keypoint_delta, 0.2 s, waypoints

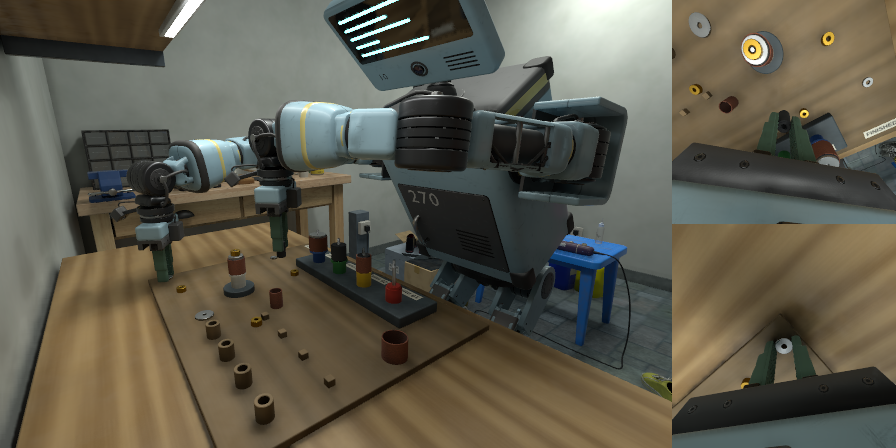R -380 284 695, -2 100 1, -12 -1 99, 23. L -118 211 660, 0 100 0, 18 0 98, 17. Base. Camera 308, -1 25 97, 100 3 0

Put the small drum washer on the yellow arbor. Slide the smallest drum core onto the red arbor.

R500500499500501508502501494 L585465449499501496501501507 B500500500
